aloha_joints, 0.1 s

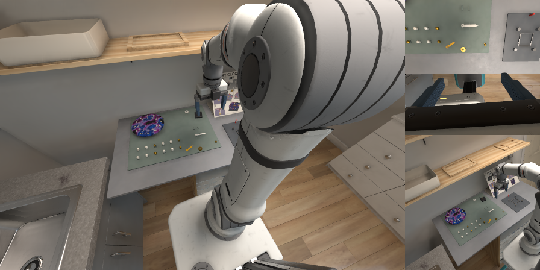R joints 13 -3 115 0 68 -13, 423 -83 323, 0 0 -100, 0 -100 0, 107. Torso joints 578. Base. Head -21 50. Camera -5 122 705, 60 -23 -76, -36 -93 0
[0.225, -0.057, 2.011, -0.002, 1.187, -0.222, 0.97, 0.578, 0.000, 0.000, 0.000, -0.372, 0.869]

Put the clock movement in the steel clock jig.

[0.206, -0.001, 1.997, -0.002, 1.145, -0.180, 0.91, 0.578, 0.000, 0.000, 0.000, -0.371, 0.869]
